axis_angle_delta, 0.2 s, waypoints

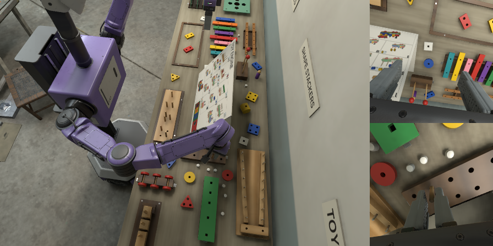R 628 -238 65, 0 0 -100, -96 28 0, 16. L 530 320 303, 0 0 -100, 0 100 0, 94. Base. Camera 551 -605 950, -6 49 -87, 99 14 1

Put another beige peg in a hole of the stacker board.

right position: -0.1 0.1 -0.5; rotation: 0.07 -0.97 0.21 0.3
left position: -0.1 0.1 0.0
base: 0.0 0.0 0.0
